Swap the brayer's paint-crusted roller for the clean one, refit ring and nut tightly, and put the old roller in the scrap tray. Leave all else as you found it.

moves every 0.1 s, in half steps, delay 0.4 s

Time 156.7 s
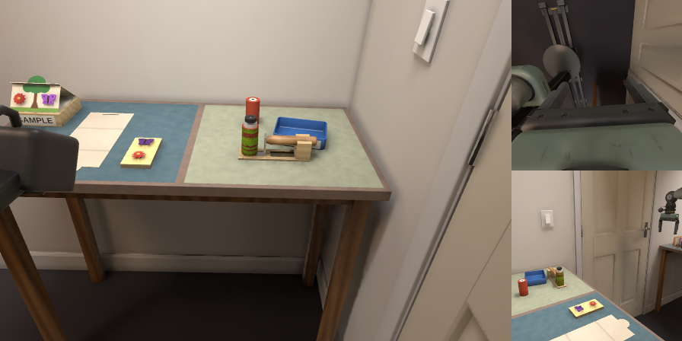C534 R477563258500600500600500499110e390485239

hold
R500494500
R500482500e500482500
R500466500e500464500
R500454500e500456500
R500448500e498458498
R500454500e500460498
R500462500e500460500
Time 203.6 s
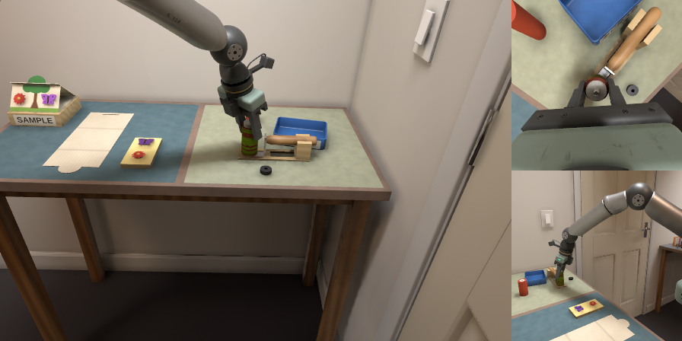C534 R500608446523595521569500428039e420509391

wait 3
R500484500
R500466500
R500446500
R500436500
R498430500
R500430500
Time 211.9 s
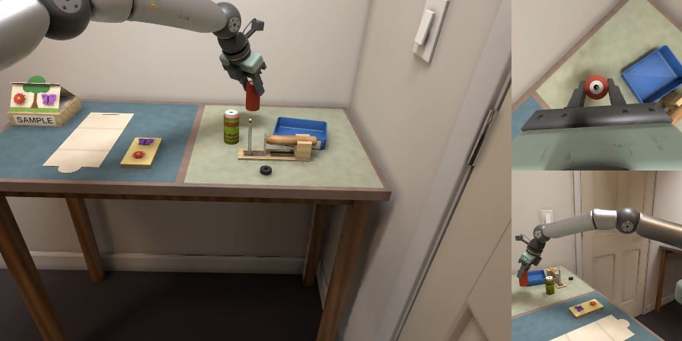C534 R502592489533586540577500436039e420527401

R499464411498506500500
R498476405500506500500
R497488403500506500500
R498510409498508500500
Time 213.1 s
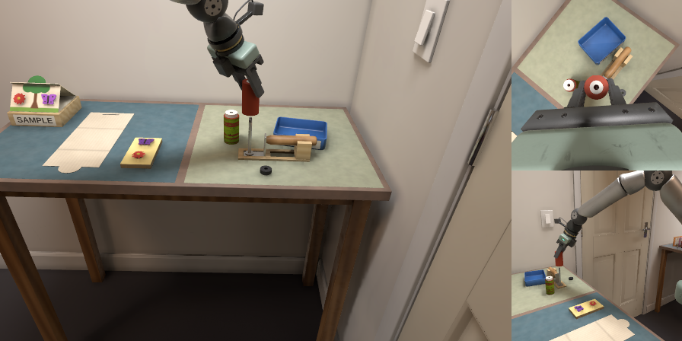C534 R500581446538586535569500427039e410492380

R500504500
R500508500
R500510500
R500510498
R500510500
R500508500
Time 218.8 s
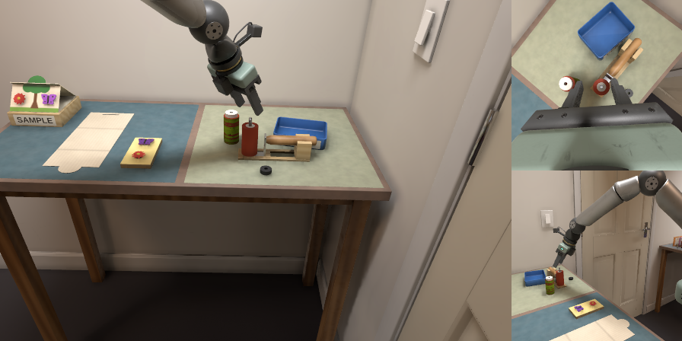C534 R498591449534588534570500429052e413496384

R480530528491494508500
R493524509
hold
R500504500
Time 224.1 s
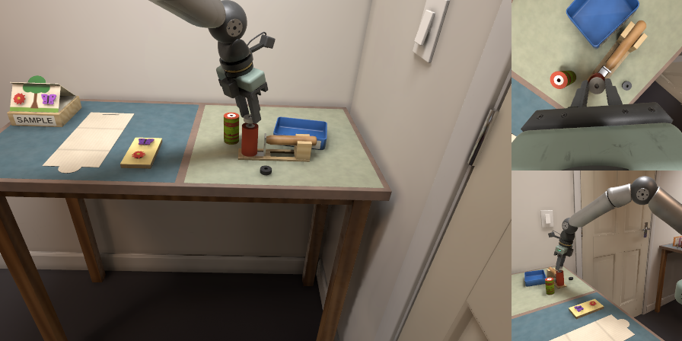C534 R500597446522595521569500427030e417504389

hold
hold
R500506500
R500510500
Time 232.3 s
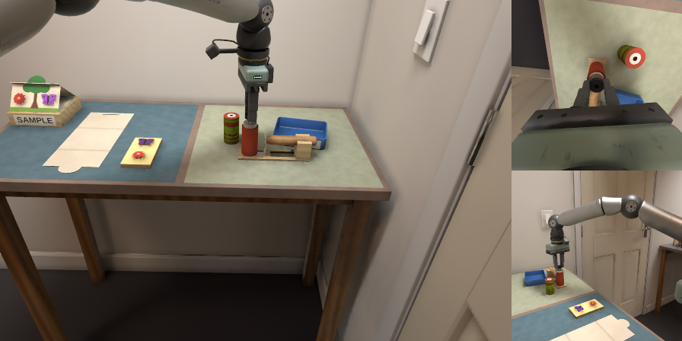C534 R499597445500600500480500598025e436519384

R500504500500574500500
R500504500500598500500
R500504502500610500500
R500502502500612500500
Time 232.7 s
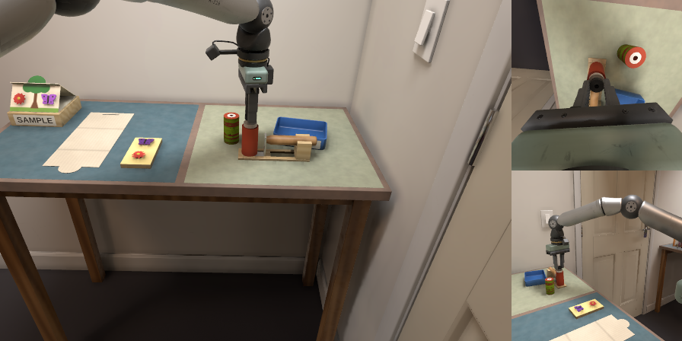C534 R499597445500600500486500599025e436519384

R500504502500610500500
R500504502500610500500
R500504502500612502500
R500504502500612502500
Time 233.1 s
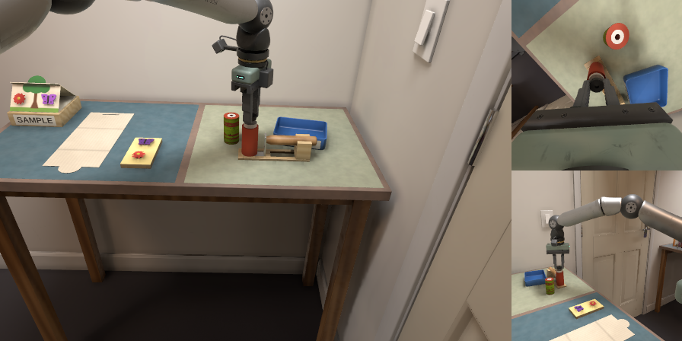C534 R499597445500600500552500585025e434519386

R502504500500610500500
R502504502500610500500
R502504502500610500500
R502504500500610500500
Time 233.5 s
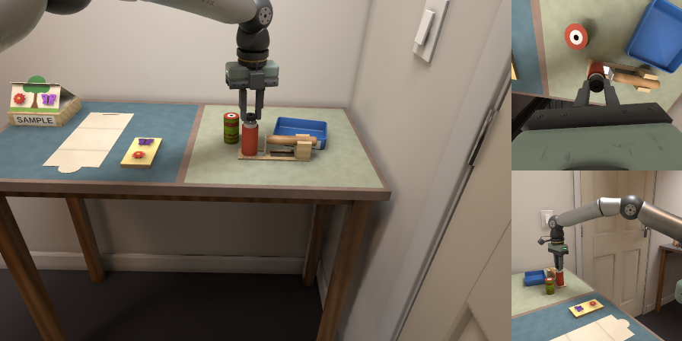C534 R499597446500600500599500517025e431520389

R502504500502612500500e487508517
R502504500502612500500
R502502500500610500500
R502502500500610502500
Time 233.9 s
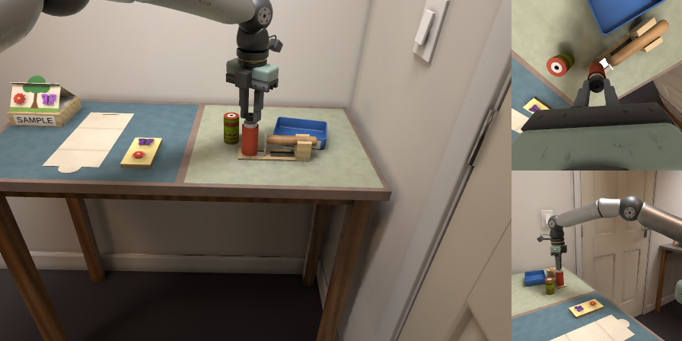C534 R499597446500600500571500430025e428521392

R502502500500612500500
R502502500500610500500
R502502500500610500500
R502502498500612500500
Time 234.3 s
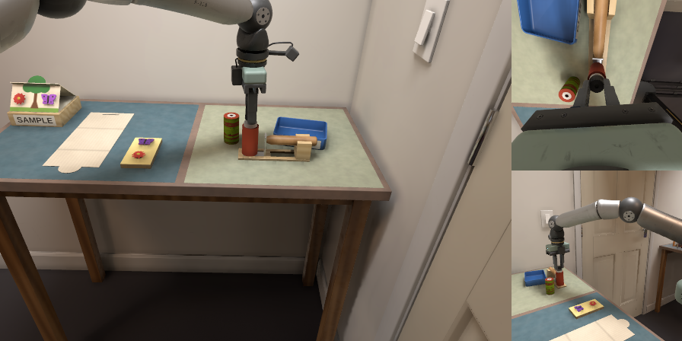C534 R499597446501600500505500400025e426522395

R502502498500610500500
R502502498500608500500
R500502498498600500500e492516514
R500502500498582500500
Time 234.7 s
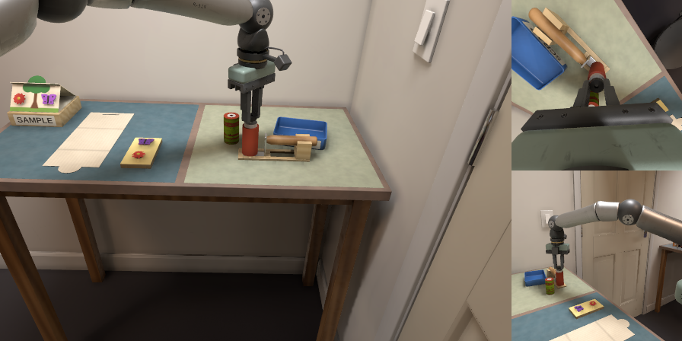C534 R500597446500600500428500430025e425524397

R500502500500548500500
R500502500500516500500
hold
hold
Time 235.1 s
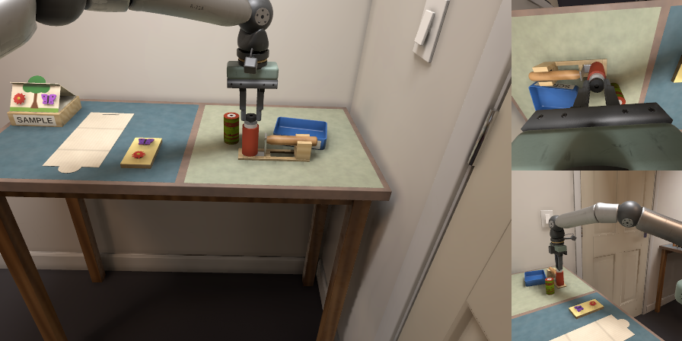C534 R500597445500600500401500512025e422527400

R500502500500500500510
hold
hold
R500500500
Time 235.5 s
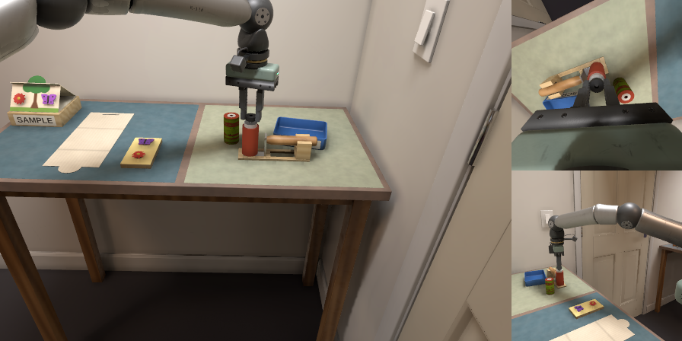C534 R500597445500600500403500526025e422527400

R500500500500494500500
R500498500502466500500
R500496502502434500500
R500498500500410500500
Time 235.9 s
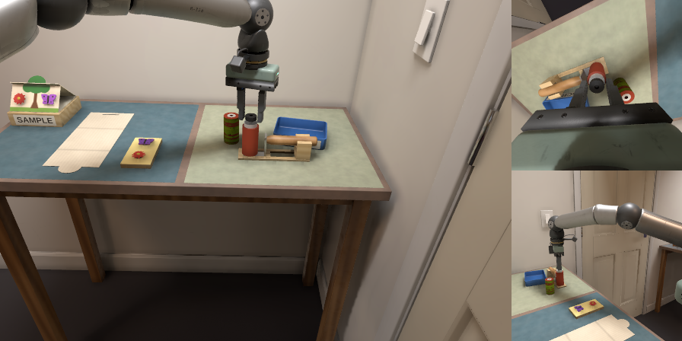C534 R500598445500600500403500526035e422527400

R500500500500398500500
R500500500500392500500
R500500500500392500500
R500500502500392500500e507496493
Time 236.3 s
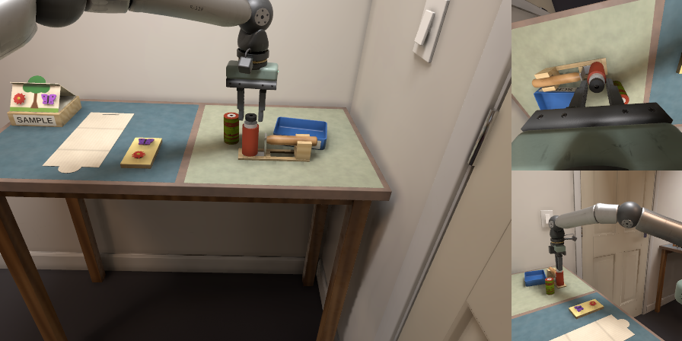C534 R500597445500600500400500500035e423526399

R500498500500392500500
R500500500500394500500
R500500500500392500500
R500500500500392500500
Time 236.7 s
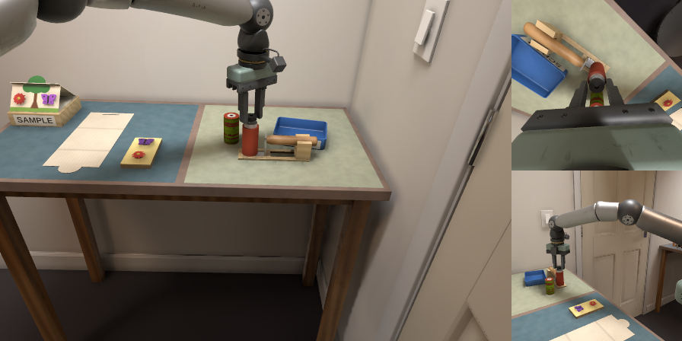C534 R500598446500600500439500421035e425524397

R500500500500392500500
R500500500500392500500
R500500500500392500500
R500500500500392500500
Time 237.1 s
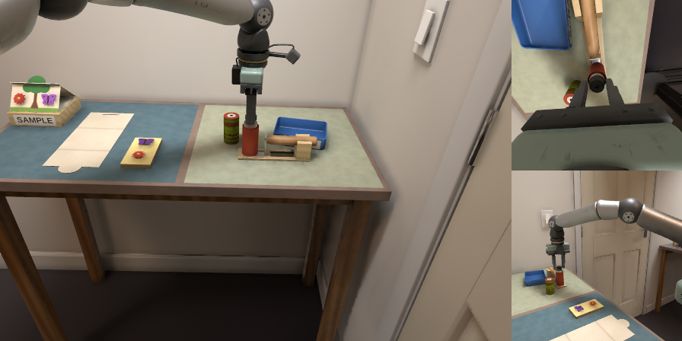C534 R500597446500600500507500400035e427522395

R500500500500394500500
R500500500500394500500
R500500500500392500500e507498493
R500500500500392500500
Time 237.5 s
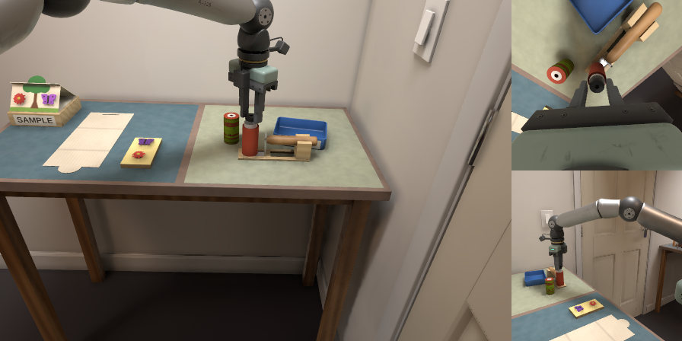C534 R500597446500600500578500438035e429521392

R498500500500392500500
R502500498502392500500
R500500500502394500500
R500500500500392500500
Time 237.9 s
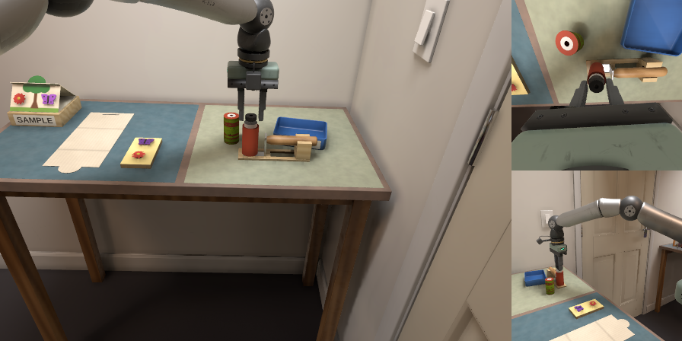C534 R500597445500600500599500516035e431520389

R500500500500394500500
R500500500500404500500
R500500500500420500500
R500500500500454500500
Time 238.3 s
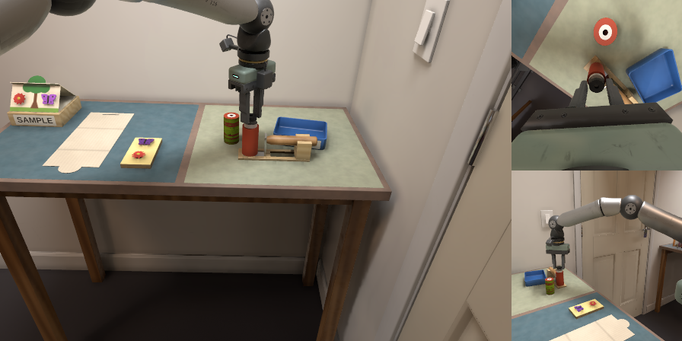C534 R500597445500600500556500583035e434519386

R500500500500484500500
hold
hold
R500500500500502500465
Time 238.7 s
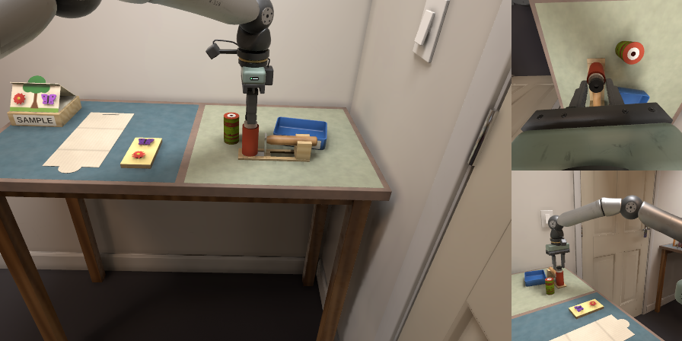C534 R500597445500600500486500599035e437520384

hold
hold
hold
R500500500500506500500
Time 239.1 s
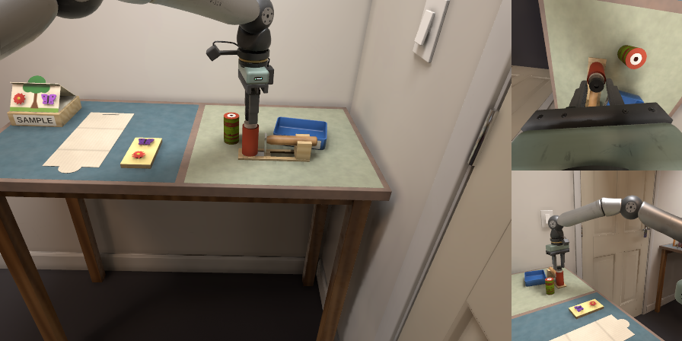C534 R500597445500600500479500598035e437520384

R500500500500534500500
R500502500500568500500
R500502500500590500500
R500502500500602500500
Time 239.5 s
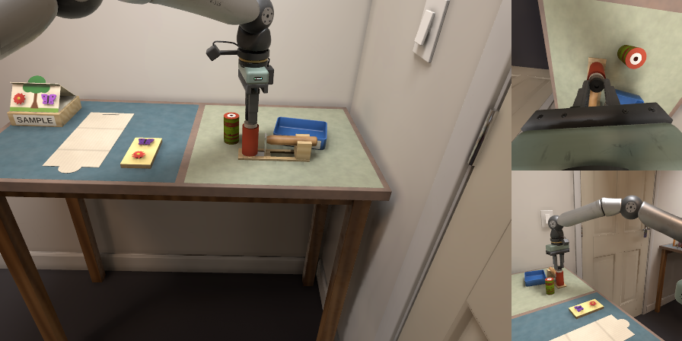C534 R500597445500600500480500598025e437520384

R500502500500606500500
R500502500500608500500
R500502500500608500500
R500502502500608500500e483506519
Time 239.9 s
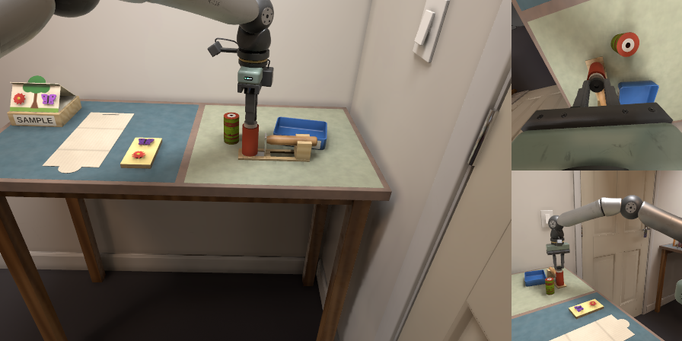C534 R500597445500600500524500597025e435519385

R500502500500606500500
R500502500500606500500
R500502500500608500500
R500502500500608500500
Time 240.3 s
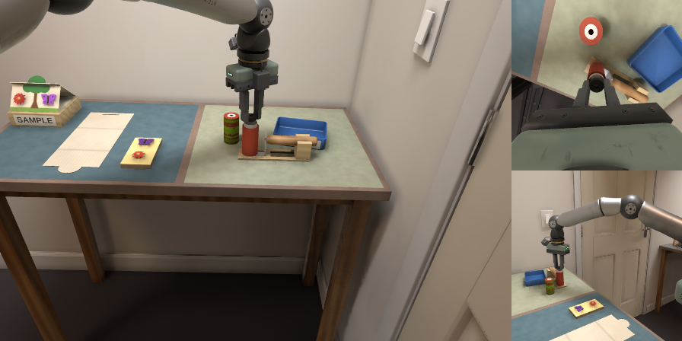C534 R500597445500600500592500538025e432520389

R500502500500608500500
R500502500500608502500
R500502500500608502500
R500502502500608500500
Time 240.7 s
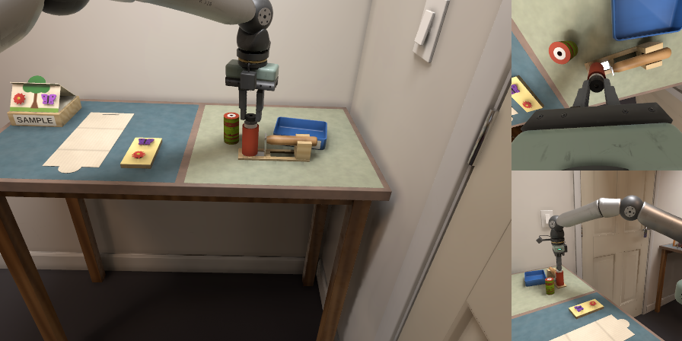C534 R500597445500600500595500468025e429520391

R500502502500608500500
R500502500500606500500
R500502500500608500500
R500502500500608500500
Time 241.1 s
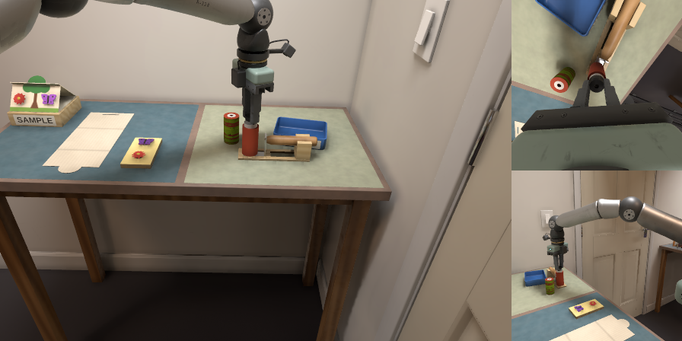C534 R500597445500600500540500408025e427522393

R500502500500608500500e488512514
R500502500500608500500
R500502500500606500500
R500502500500606500500
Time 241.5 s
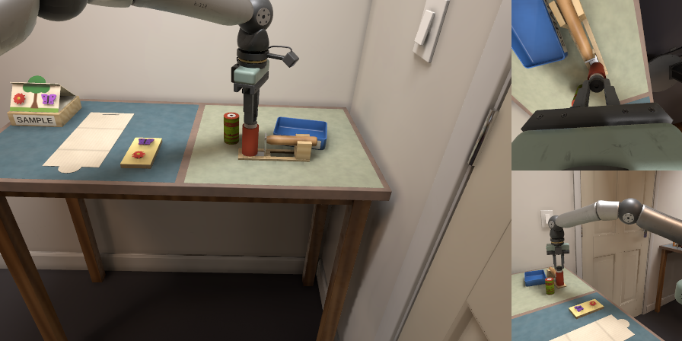C534 R500598445500600500459500409025e425523396

R500502500500596500500
R500502500500580500500
R500502500500548500500
hold
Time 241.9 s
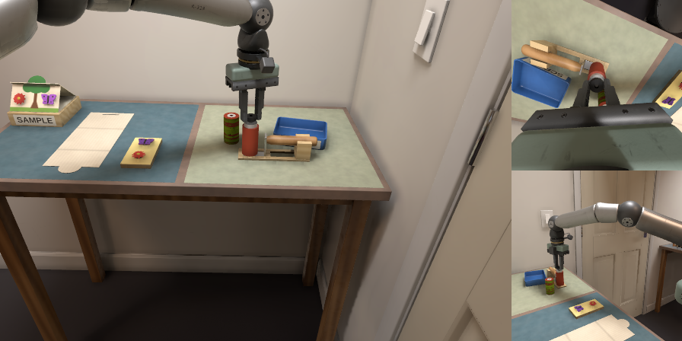C534 R500598445500600500405500468025e423526399

hold
hold
R500502500500500500510
hold
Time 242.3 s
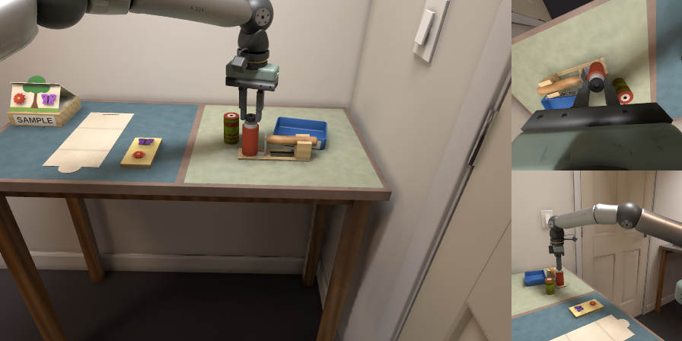C534 R500598445500600500403500525025e422527400

hold
hold
R500498500500482500500
R500498500500448500500
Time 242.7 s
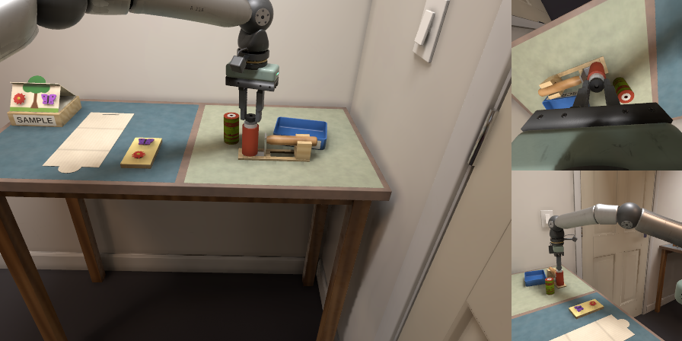C534 R500598445500600500403500526035e422527400

R500500500500420500500
R500500500500402500500e503494495
R500498500500394500500
R500500500500394500500
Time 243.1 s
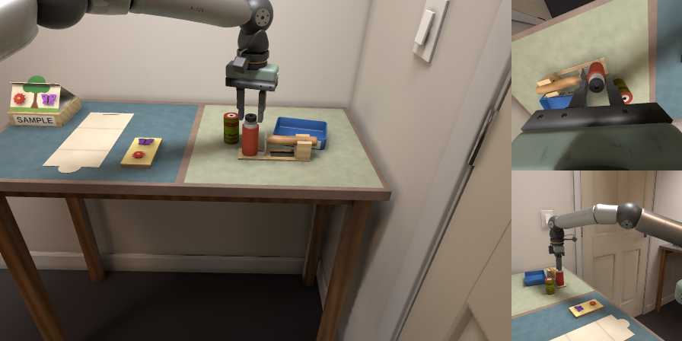C534 R500598445500600500401500515035e423527400

R502500500500394500500
R500500500500392500500
R500498500500392500500
R500500500500392500500
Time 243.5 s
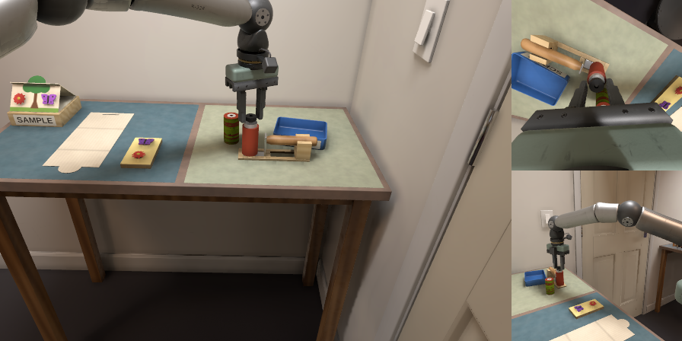C534 R499598446500600500418500443035e424525398

R500500500500392500500
R500500500500392500500
R500500500500392500500
R500500500500392500500e507498495
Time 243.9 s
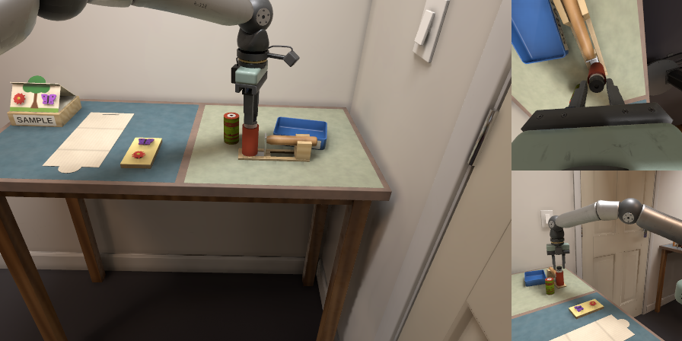C534 R500598445500600500486500401035e426523396

R500500500500394500500
R498500500500392500500
R500500500500392500500
R502500500500392500500
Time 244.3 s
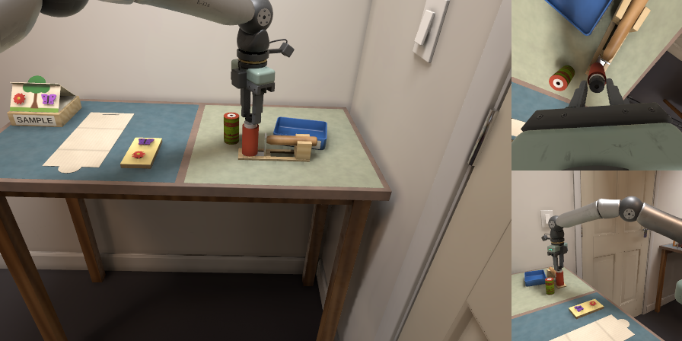C534 R500598445500600500571500430035e428521393

R500500500500392500500
R500500500500394500500
R500500500500394500500
R500500500500392500500
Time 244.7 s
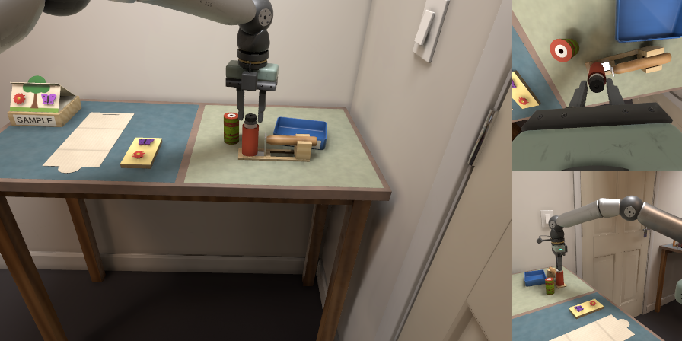C534 R500598446500600500600500505035e431520390

R500498500500392500500
R500500500500392498500
R500502500500398500500
R500500500500410500500
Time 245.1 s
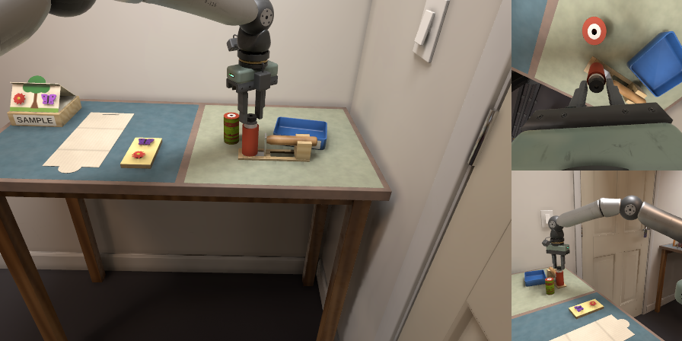C534 R500598445500600500572500570035e433520388

R500500500500436500500
R500500500500470500500
R500500500
hold
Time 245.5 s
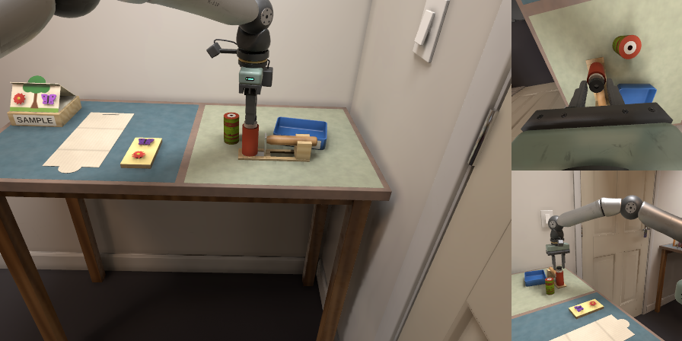C534 R500598446500600500500500600035e436520385

hold
hold
R500500500500500500464
hold
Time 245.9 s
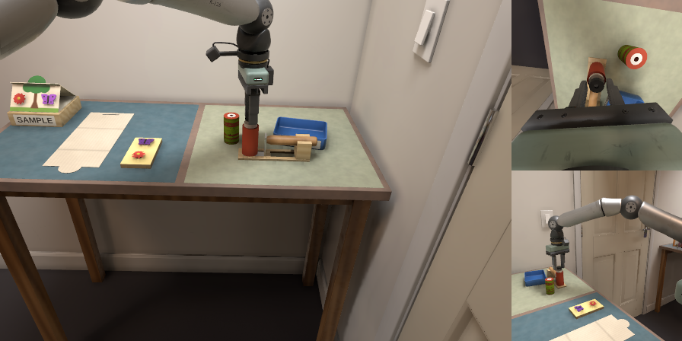C534 R500598445500600500479500598035e437520384

hold
hold
R500500500500506500500
R500500500500536500500
R500502500500568500500
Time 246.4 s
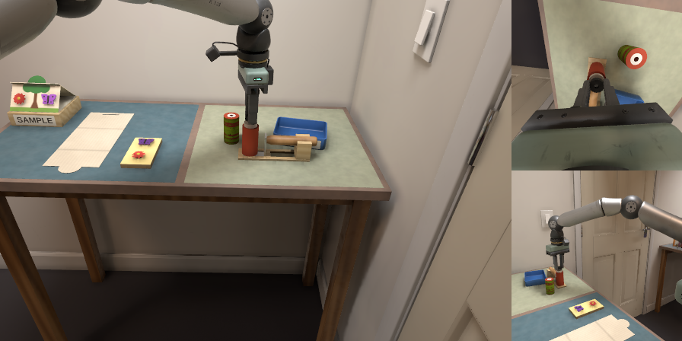C534 R500598445500600500479500598024e437519384

R500502500500590500500
R500502500500602500500
R500502500500606500500
R500502500500608500500e483502517
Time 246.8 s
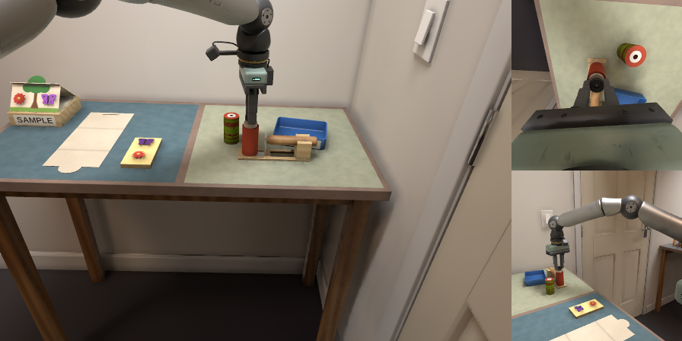C534 R500598445500600500491500600024e436519384

R500502500500608500500
R500502502500608500500
R500502500500608500500
R500502500500606500500
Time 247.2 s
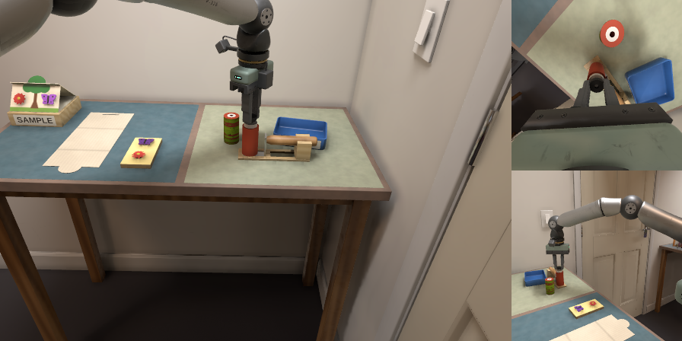C534 R500598445500600500569500572024e433520387

R500502500500606500500
R500502500500608500500
R500502500500608500500
R500502500500608500500
